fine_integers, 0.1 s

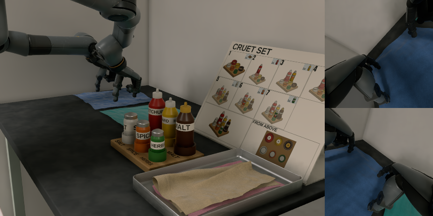R 675 8 32, 2 14 -99, 97 -25 -2, 52, tips 17 0 124, 28 92 125, 6 44 75, -13 41 66. L 751 174 30, 6 14 -99, -92 38 0, 52, tips 16 0 123, 28 -93 125, 6 -44 75, -13 -40 67. Base. Camera -365 -905 390, 78 56 -28, 58 -81 1
67533,781,3211,-24072,-18542,-1489,5181,1654,-15,12363,2773,9248,12513,560,4384,7465,-1314,4058,6637,75102,17354,3041,-16688,25019,1260,5209,1647,30,12345,2774,-9257,12516,560,-4402,7519,-1312,-4038,6650,0,0,0

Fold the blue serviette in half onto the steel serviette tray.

67592,807,3162,-24071,-18540,-1495,5178,1648,-24,12358,2728,9271,12509,560,4334,7515,-1340,4055,6647,75139,17380,2948,-16691,25018,1261,5232,1654,61,12342,2748,-9278,12513,560,-4334,7533,-1350,-4028,6573,0,0,0
